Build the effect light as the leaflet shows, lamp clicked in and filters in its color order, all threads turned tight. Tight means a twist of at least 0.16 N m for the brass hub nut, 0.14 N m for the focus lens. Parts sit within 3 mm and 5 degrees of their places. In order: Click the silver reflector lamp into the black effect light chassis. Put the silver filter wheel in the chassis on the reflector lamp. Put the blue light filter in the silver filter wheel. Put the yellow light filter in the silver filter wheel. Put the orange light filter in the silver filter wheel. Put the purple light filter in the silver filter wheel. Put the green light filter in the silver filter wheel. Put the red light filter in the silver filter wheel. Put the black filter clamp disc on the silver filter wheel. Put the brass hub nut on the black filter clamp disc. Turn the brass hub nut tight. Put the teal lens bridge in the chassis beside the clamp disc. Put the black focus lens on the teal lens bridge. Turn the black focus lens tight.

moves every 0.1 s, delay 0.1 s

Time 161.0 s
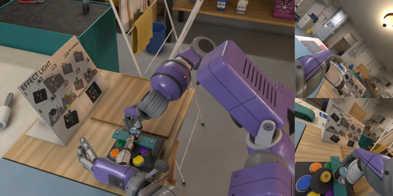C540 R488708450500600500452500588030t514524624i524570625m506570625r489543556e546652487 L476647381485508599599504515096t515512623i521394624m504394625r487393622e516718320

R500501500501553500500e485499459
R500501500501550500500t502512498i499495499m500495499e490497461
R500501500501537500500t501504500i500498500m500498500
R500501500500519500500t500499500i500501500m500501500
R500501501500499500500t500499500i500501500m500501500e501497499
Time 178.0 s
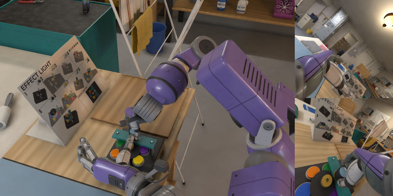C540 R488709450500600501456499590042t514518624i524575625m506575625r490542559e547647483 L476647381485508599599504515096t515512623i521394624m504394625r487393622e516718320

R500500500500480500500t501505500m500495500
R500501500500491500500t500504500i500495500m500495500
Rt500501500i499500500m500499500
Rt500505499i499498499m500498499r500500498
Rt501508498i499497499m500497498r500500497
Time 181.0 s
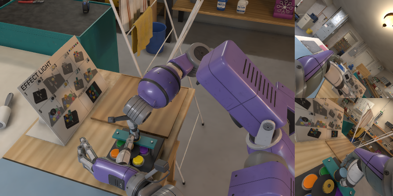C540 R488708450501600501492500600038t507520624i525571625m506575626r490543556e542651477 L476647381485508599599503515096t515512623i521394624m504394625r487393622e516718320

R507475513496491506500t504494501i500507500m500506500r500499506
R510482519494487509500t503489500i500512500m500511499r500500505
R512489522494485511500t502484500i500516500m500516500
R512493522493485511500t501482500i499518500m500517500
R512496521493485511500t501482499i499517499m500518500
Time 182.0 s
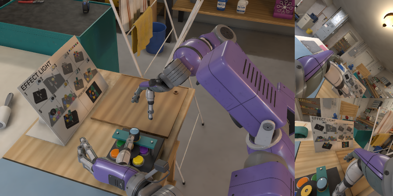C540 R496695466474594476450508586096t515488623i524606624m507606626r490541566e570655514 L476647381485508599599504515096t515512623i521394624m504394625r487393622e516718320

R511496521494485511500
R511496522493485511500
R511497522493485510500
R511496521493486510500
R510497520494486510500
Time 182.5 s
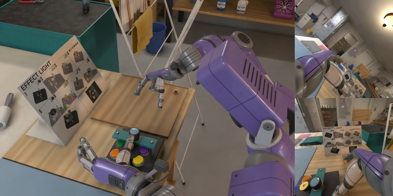C540 R502693477466584458427505568096t515488623i524606624m507606626r490541566e593670528 L476647381485508599599504515096t515512623i521394624m504394625r487393622e516718320

R508497517495489509500
R504498510497494505500
hold
hold
hold
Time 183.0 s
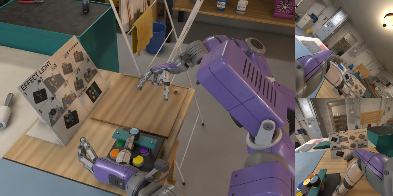C540 R505691483464576447417500556096t515488623i524606624m507606626r490541566e606677531 L476647381485508599599504515096t515512623i521394624m504394625r487393622e516718320

hold
hold
hold
hold
hold
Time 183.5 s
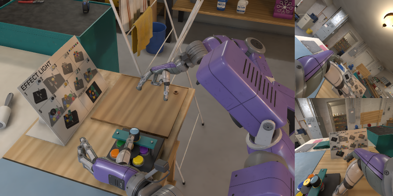C540 R505691483464577447417500556096t515488623i524606624m507606626r490541566e606677531 L476647381485508599599504515096t515512623i521394624m504394625r487393622e516718320

hold
hold
hold
hold
hold
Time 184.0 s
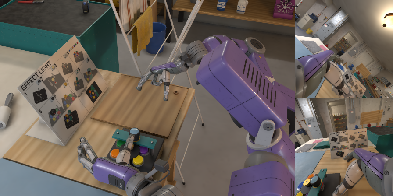C540 R505691483464577447417500556096t515488623i524606624m507606626r490541566e606677531 L476647381485508599599504515096t515512623i521394624m504394625r487393622e516718320

done
